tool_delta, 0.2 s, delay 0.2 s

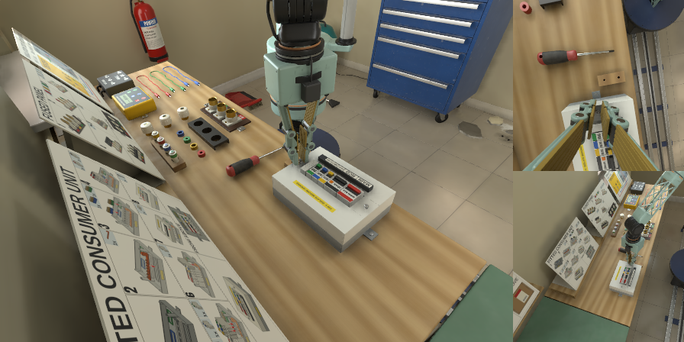R 61 442 534, 0 100 0, 95 0 32, 13. Base. Camera 534, -7 67 73, 100 10 0

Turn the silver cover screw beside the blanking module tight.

R497494500500500424500
